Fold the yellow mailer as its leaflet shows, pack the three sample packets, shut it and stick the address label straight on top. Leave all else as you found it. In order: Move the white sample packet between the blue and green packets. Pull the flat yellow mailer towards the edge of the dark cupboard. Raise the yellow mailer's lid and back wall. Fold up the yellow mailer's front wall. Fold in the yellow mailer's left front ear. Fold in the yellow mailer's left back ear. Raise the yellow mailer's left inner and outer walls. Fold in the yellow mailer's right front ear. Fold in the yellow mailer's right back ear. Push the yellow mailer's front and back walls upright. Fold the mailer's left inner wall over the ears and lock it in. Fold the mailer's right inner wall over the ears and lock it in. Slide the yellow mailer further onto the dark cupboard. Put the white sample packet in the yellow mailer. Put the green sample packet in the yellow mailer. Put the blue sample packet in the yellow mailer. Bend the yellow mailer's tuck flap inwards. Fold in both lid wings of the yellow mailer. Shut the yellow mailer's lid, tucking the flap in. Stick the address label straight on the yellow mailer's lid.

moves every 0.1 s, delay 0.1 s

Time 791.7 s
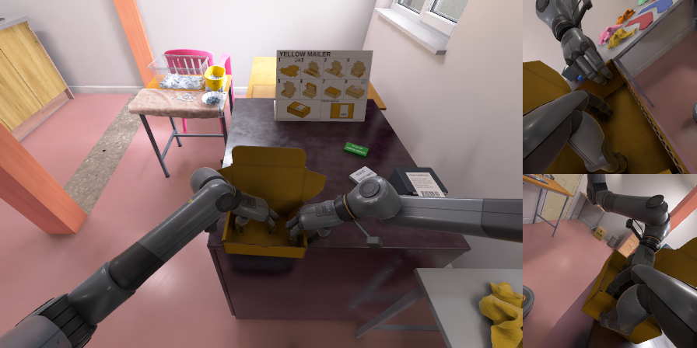C546 R524646327484599502402484511025t517530623i526570625m506571625r487540567e612560276 L491653339501600508400502494071t516498623i527410625m506410625r487459566e412616269 E500546

hold
R503501501500500502500t500502500
R503501501500500503500t500503500m500498499
R503501501500500503500i500499500
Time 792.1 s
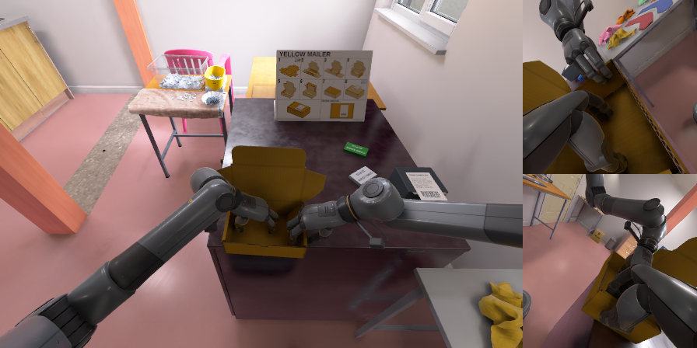C546 R525646326481598502403481511024t517532623i526572625m506573625r487540567e613562274 L491653339501600507400502494071t516498623i527410625m506410625r487459566e412616269 E500546

R503500501500501503500t500502500i500499500
R503500501501501503500t500502500m500498499
R503501501501500503500t500504498i500496499m500495498r500500499
R504501501500500502500t502518493i499489497m500488496r500500497
